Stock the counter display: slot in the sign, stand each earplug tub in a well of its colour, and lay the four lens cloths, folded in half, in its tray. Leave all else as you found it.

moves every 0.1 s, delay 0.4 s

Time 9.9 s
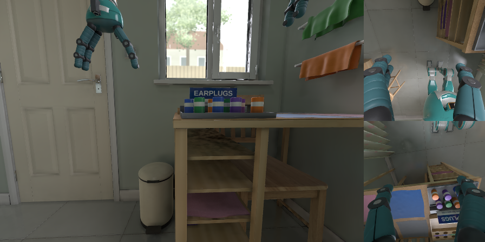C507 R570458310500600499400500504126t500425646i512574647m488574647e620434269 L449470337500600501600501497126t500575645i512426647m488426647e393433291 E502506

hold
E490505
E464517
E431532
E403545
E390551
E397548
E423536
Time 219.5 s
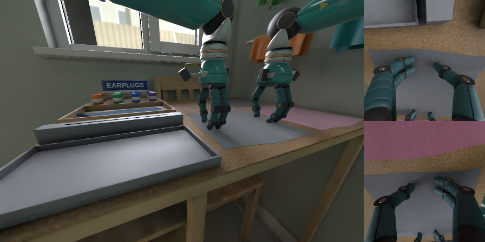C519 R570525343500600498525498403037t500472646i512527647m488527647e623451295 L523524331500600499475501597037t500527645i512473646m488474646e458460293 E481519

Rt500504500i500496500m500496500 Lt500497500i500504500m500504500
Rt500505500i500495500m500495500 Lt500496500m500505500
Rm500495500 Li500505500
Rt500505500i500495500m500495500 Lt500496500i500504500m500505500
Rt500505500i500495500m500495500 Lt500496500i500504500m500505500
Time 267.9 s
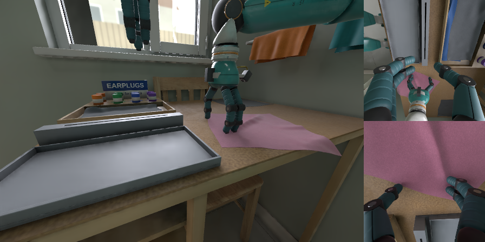C519 R529525332500600500531500405090t500446645i512553647m488553646e601459317 L483479321500600500469500595038t500528645i512473646m488473647e419432283 E481519

hold
R499496500t500509500i500492500m500491500 L500501501
R500489500t500512500i500488500m500488500 L501501501
R505483500500501500500t500511500i500488500m500488500 L504503501500501500500
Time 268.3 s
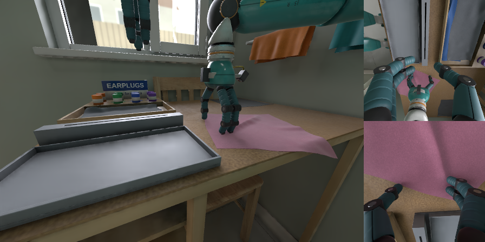C519 R527525332500600500531500405090t500446645i512553647m488553646e599460318 L483479321500600500469500595038t500528645i512473646m488473647e419432283 E481519

R510481499500502500500i500488500m500488500 L507505501
R520485498500505500500t500504500i500488500m500488500 L512509502500503500500
R529491497500507500500t500504500i500488500m500488500 L517511504500505500500
R533494497500508500500t500511500i500495500m500495500 L519512505500505500500
R534494496500508500500t500512500i500495500m500495500 L520513504500505500500
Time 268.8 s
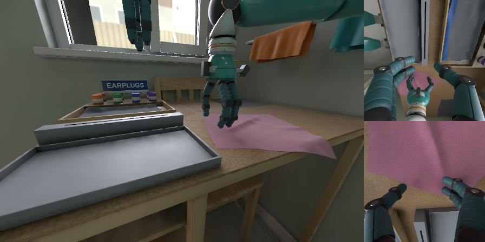C519 R523523329500600500532500405069t500456645i512543647m488542646e596460317 L480481319500600500468500595038t500528645i512473646m488473647e416435279 E481519

R534494496499507500500t500502500 L519514504500505500500
R533495496499507500500t500509498i500488498m500489498 L519513504500505500500
R533495497500508500500t500503500i500498500m500498500 L519513504500506500500
R533495497500508500500t500514497i500492498m500492498 L519513505501506500500
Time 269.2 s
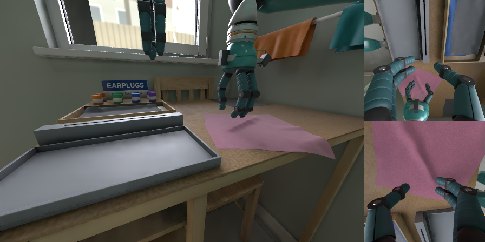C519 R534518328500600501523501403050t500462645i512530647m488530647e606455309 L487485320500600500473500596038t500528645i512473646m488473647e422437282 E481519

R534494496499507499500t500500501i500504501m500504501 L519512505501505499500
R533495496499507499500 L519512504500505499500
R529498497500507500500 L520514504500505500500
R526501498500506500500 L521517505500506500500
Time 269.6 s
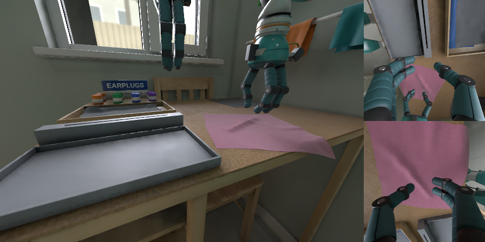C519 R549516326499600500511500401034t500472644i512523646m488523646e617449296 L495491322499600499481501598038t500528645i512473646m488473647e429440285 E481519

R518504499500504500500e506498485 L523519505500507500500
R511506500500503500500 L524521505500507500500
R508507500500502500500 L525522506501506500500
R508509500500502499500 L525521506501506500500
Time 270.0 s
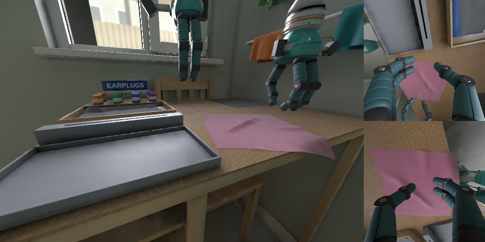C519 R563514325500600500500500400036t500473645i512526647m488526647e623443283 L504497324500600500489500599038t500528645i512473646m488473647e438444288 E481519

R507509500500502499500 L524521505500507500500
R506508500500502500500 L521521504500506499500
R504506500 L515521503501504499500
R501504500 L508519502
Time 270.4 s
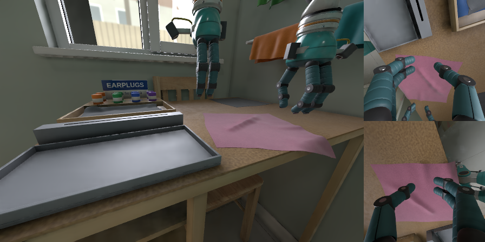C519 R573514326499600500493500400037t500472645i512526647m488527647e629440278 L519504329500600500501500600038t500528645i512473646m488473647e452447292 E481519

L504514501
R500502500 L503511501
hold
L500502500
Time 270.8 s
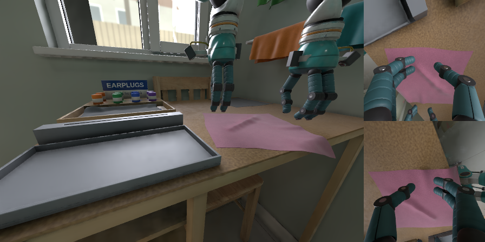C519 R576517326500600500490500400037t500472645i512526647m488527647e629440277 L528513330500600499510501600038t500528645i512473646m488473647e462453292 E481519

hold
hold
R499501501 L500501501
R499503501 L500502501
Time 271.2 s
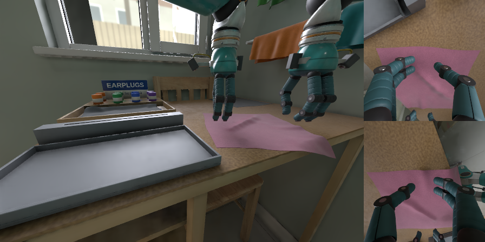C519 R576518326500600500490500400037t500472645i512526647m488527647e629440278 L529518330500600500510500600038t500528645i512473646m488473647e464456292 E481519

R499505502499500500500 L501504501499499500500
R499507502499499500500 L501505501
R499508502499498500500 L501507502499499500500
R498509503 L501507502499498500500
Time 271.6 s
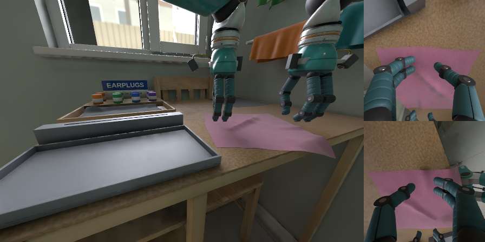C519 R576518326500600500491500400037t500472645i512526647m488527647e629440278 L529519331500600500510500600038t500528645i512473646m488473647e464456292 E481519

R498509502499499500500 L501507501
R499508501 L500507501
R500506501 L500506501
R500505500 L501505500
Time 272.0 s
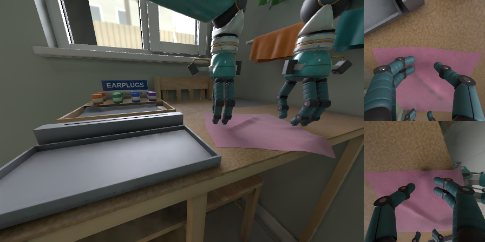C519 R576522327500600498492498400037t500472645i512526647m488527647e628441280 L529521331500600499508501600038t500528645i512473646m488473647e465458292 E481519

R500504500 L501504500
L500503500
R500503500 L500503500499500501500t500500501
Rt500499500
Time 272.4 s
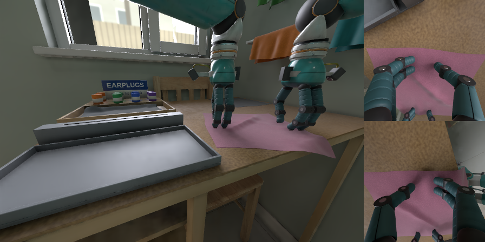C519 R575525327500600498493498400037t500472645i512526647m488527647e628442282 L530524332500600498507502600038t500528645i512473646m488473647e466460291 E481519

hold
hold
Rt500503501i500496500m500496500 Lt500496500i500504500m500504500
Rt500504500i500495500m500495500 Lt500495500i500505500m500505500
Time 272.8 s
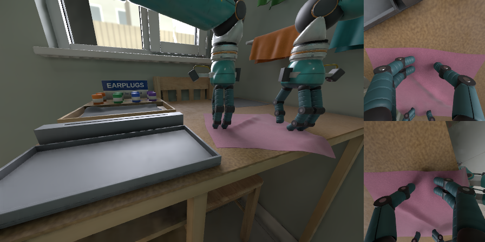C519 R575525328500600498493498400037t500473645i512527647m488527647e628442283 L530524332500600498507502600038t500528645i512473646m488473647e467460291 E481519

Rt500504500m500495500 Lm500505500
Rt500505500i500495500m500495500 L500503499499500500500t500501500i500505500m500505500
Ri500495500m500495500 Lt500501500i500505500m500505500
Rt500505500i500495500m500495500 Lt500501500i500505500m500505500
Rt500505500i500495500m500495500 Li500505500m500505500
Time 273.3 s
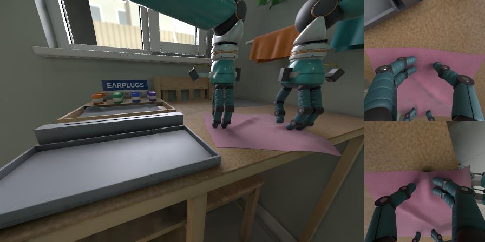C519 R575525328500600498493498400032t500474645i512524647m488523647e628442283 L530524332500600499507501600032t500526645i512477646m488477647e467460291 E481519

Rt500505500i500495500m500495500 Li500505500m500505500
Rt500505500i500495500m500495500 Li500505500m500505500
Rt500505500i500495500m500494500 Li500505500m500505500
Rt500505500i500495500m500494500 Li500505500m500505500
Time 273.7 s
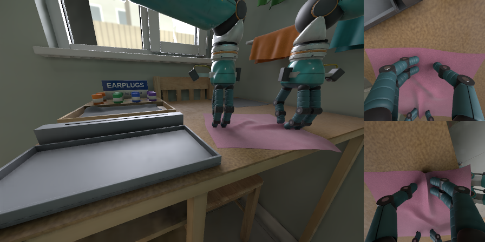C519 R575525328500600498493498400024t500478645i512519647m488518647e628442283 L530524332500600499507501600027t500527645i512482646m488482647e467460291 E481519

Rt500505500i500495500m500494500 Li500505500m500505500
Rt500505500i500495500m500494500 Li500505500m500505500
Rt500505500i500495500m500494500 Li500505500m500505500
Rt500505500i500495500m500494500 Li500505500m500506500
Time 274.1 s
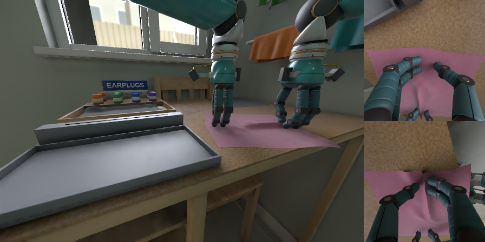C519 R575525328500600498493498400014t500482646i512513647m488513647e628442283 L530524332500600499507501600022t500527645i512488647m488488647e467460291 E481519

Rt500506500i500495500m500494500 Li500505500m500506500
Rt500501499i500494499m500494499 Li500506500m500506500
Ri500494499m500497499 Lt500499500i500501499m500502499
Rt500506498i500496499m500495498 Lt500494499i500503498m500503498
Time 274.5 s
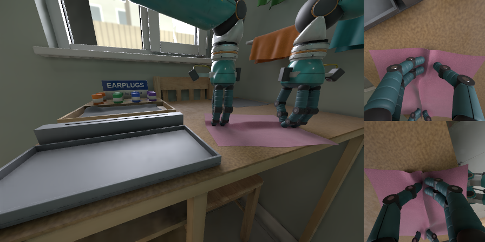C519 R575525328500600498493498400004t500487646i512508647m488507647e628442283 L530524332500600498507502600017t500527645i512493647m488493647e467460291 E481519

Rt500511497i500495498m500493497 Lt500491498i500505497m500505497
Rt500512496i500494497m500492497
Lt500494499
Li500502500m500502500
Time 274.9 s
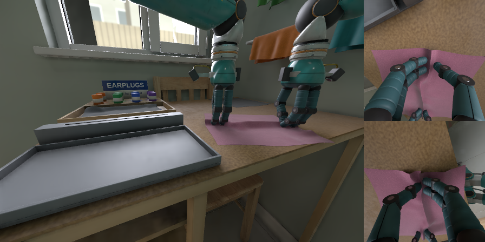C519 R575525328500600498493498400001t500486646i512504647m488504647e628442283 L530524332500600498507502600012t500527645i512498646m488499646e467460292 E481519

Ri500495497 Lt500497500i500502500m500502500
Lm500502500
Lt500497499i500502499m500502499
Li500503499m500502499
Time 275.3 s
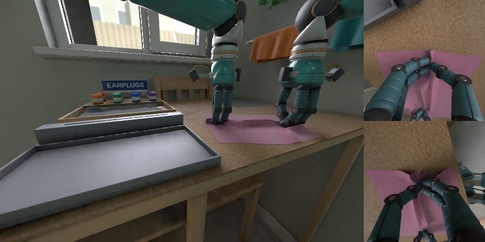C519 R575525328500600498493498400000t500489646i512503647m488503647e628442282 L530524332500600498507502600000t500519644i512502644m488503644e467460291 E481519

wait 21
Rt500514494i500491496m500490495 Lt500492498i500506498m500505498
Rt500520490i500486493m500485492 Lt500486495i500510495m500510495
Lt500486495i500510495
Lt500486495
Lt500486494
hold
Lt500486494
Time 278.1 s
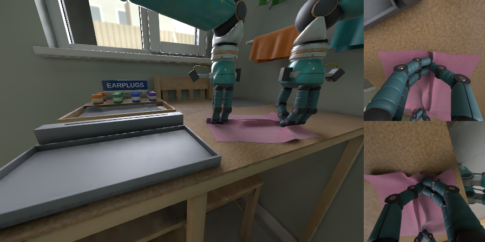C519 R575525328500600498493498400000t500491645i512503646m488502646e628442283 L530525332500600498507502600000t500517644i512505644m488505644e467460291 E481519

R501499499 L499498500
R501496499 L499494500
R500490500 L499489501
R500486500 L500486500
R501483500501501500500 L500483500501501500500
R501481500 L500481500
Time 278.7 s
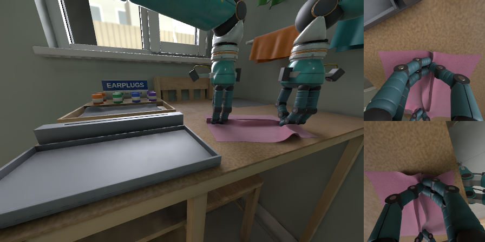C519 R575525327500600498493498400000t500491645i512503646m488502646e628442282 L530524332500600498507502600000t500516644i512505644m488505644e467460291 E481519

R500480500 L500481500
R500480500500501500500 L499481500500501500500
R500480500 L499480500
R500481500501501500500 L500480500
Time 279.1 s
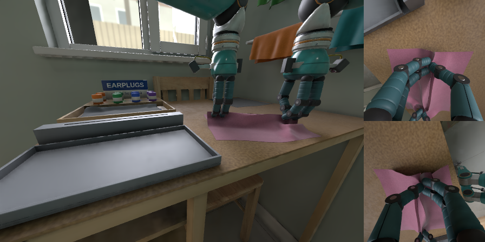C519 R575519327500600498492498400000t500491645i512503646m488502646e628441280 L530518332500600499508502600000t500516644i512505644m488505644e467457291 E481519

R500481501 L499481500501500500500
R498481502 L497481500
R496481503500498500500 L496481499500498500500
R494482504500496500500 L495482499500496500500
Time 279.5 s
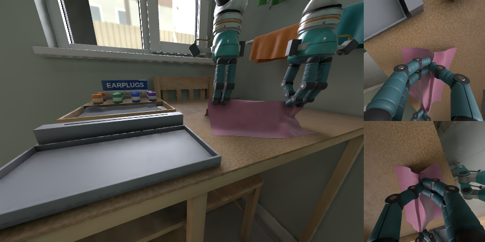C519 R575510327500600499491499400000t500491645i512503646m488502646e629439278 L530510332500600499509501600000t500516644i512505644m488505644e467452291 E481519

R494483506500495500500 L493483498500495500500
R493483507499494499500 L492483498500494500500
R492483507500494499500 L492483499500494500500
R492484507500495500500 L492484498500495500500
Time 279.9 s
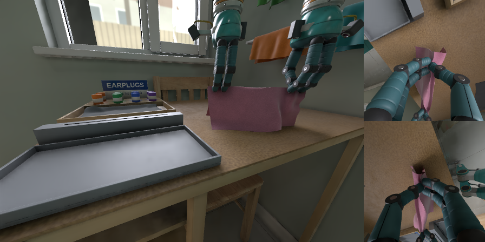C519 R574502328499600500492500400000t500491645i512503646m488502646e629439278 L529501331500600500508500600000t500516644i512505644m488505644e466447290 E481519

R492485506500495500500 L493484498500495500500
R493486506500495500500 L493485499500495500500
R494487506500496500500 L494488499499496500500
R495489504500497500500 L495490499499496500500
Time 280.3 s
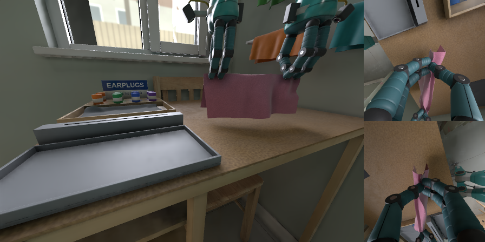C519 R571494331500600500501500400000t500491645i512503646m488502646e627440283 L525493331500600500500500600000t500516644i512505644m488505644e462443290 E481519

R496492503500498500500 L496492499500497500500
R498495502500498500500 L497494499500498500500
R499498502
hold
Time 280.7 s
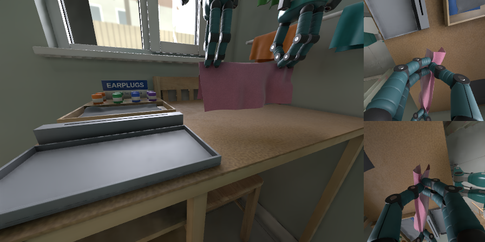C519 R568487334500600500508500400000t500492645i512503646m488502646e625441288 L522487330500600500493500600000t500516644i512505644m488505644e460439290 E481519

R500500500
hold
hold
hold
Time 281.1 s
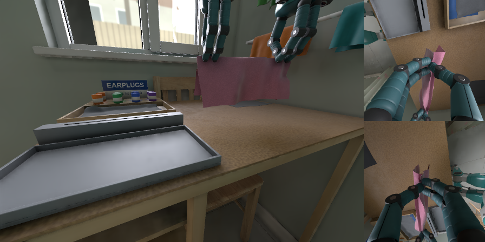C519 R567485335500600500511500401000t500492645i512503646m488502646e624442290 L521484330500600500489500599000t500516644i512505644m488505644e459438289 E481519

hold
hold
hold
hold
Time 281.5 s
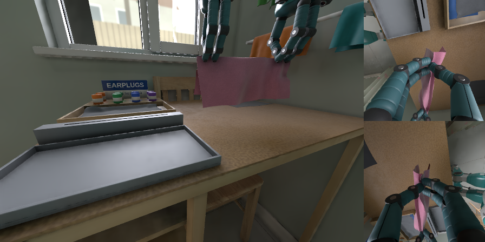C519 R567485335500600500511500401000t500492645i512503646m488502646e623442290 L521484330500600500489500599000t500516644i512505644m488505644e459438289 E481519

hold
hold
hold
hold
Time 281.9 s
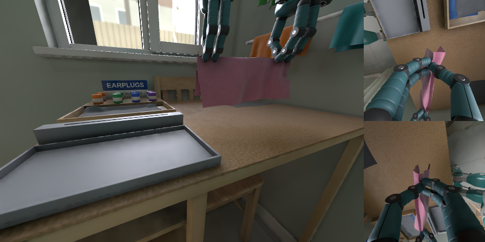C519 R567485335500600500511500401000t500492645i512503646m488502646e623442290 L521485330500600500489500599000t500516644i512505644m488505644e459438289 E481519

hold
R495500500 L495500499
R489500500500499500500 L489500497500499500500
R483500499500498500500 L482500496500498500500
R478500499500498500500 L478500496500497500500
R474500499501498500500e486500518 L475500495500497500500
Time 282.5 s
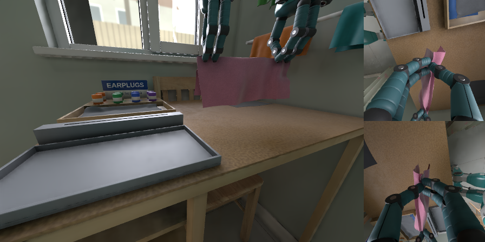C519 R567485335500600500511500401000t500492645i512503646m488502646e623442290 L521485330500600500489500599000t500516644i512505644m488505644e459438289 E481519

R470500498501497500500e483501521 L472501494500497500500e468494497
R469500498500497500500e481503522 L470500494500497500500e467494496
R469501498500497500500 L470500494500497501500e470498496
R470500499501497500500 L471501493500497501500
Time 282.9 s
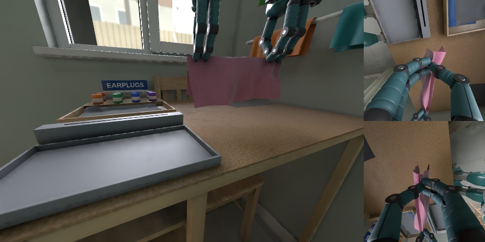C519 R560485335500600500513500401000t500492645i512503646m488502646e620443295 L514484329500600500487500599000t500516644i512505644m488505644e450437290 E481519

R470500499501497500500 L470500493500497500500
R469500498500497501500 L470500494500497500500
R469500498500497501500 L471500494500497500500
R470500499500497500500 L471501494500497500500
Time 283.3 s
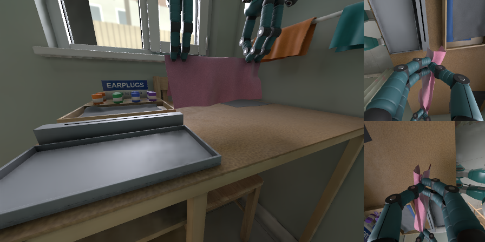C519 R546485334500600501518501402000t500492645i512503646m488502646e612444305 L501485326500600501482499598000t500516644i512505644m488505644e436435289 E481519

R470500499500497500500 L470501494500497501500
R469500498501497500500 L470500494500497501500
R469501498501497500500 L471500493500497500500
R469501498500498501500 L471500493500497500500
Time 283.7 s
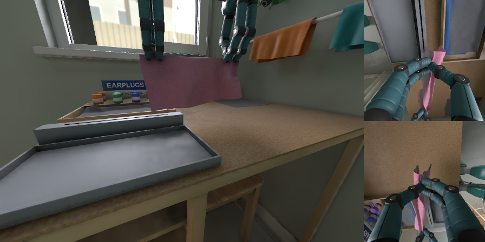C519 R532485334499600501522501402000t500492645i512503646m488502646e602445314 L488485324500600502478498597000t500516644i512505644m488505644e423435286 E481519

R470500498500497501500 L470500494500497501500
R470500499501497500500 L471500494500497501500
R470501499501497500500 L471501494500497500500
R469501498501497500500 L470501494500497500500
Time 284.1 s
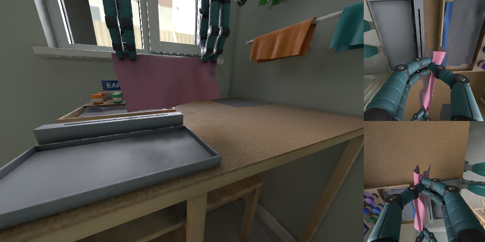C519 R519485334500600502527502404000t500492645i512503646m488502646e589446321 L475485321499600502473498596000t500516644i512505644m488505644e411436281 E481519

R470502497500497500500 L471502493500497500500
R472507495e474500504 L472507492
R475512493e481503503 L475513492
R482517494501500501500e485507503 L482518493
